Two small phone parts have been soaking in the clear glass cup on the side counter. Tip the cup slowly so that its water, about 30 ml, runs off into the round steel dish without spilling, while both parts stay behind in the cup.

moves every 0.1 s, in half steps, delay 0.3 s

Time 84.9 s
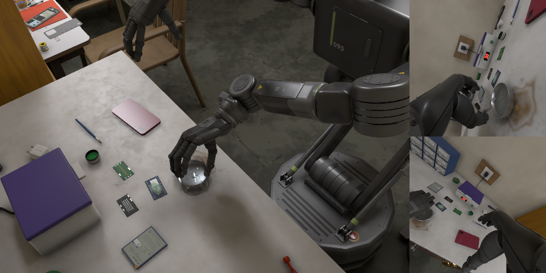C548 R460631442500600500419500442096t515488623i521606624m504606625r487607622l472604602e483623523 L477679384480577439591537518057t515488624i521416625m504416625r488418621l473419609e568620371

hold
hold
hold
hold
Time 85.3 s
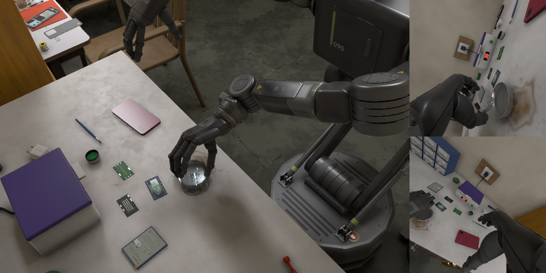C548 R460631442500600500419501442096t515488623i521606624m504606625r487607622l472604602e483623523 L477679384480577439591537517057t515488624i521416625m505415625r488418622l473419609e567620372

L504498498
hold
hold
L504496500
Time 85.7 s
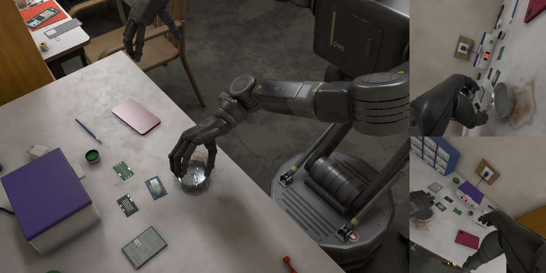C548 R460631442500600500419501442096t515488623i521606624m504606625r487607622l472604602e483623523 L477679384480577439591537517057t514488624i521416625m505415625r488418622l473419609e567620372

hold
hold
Lt501473495
hold
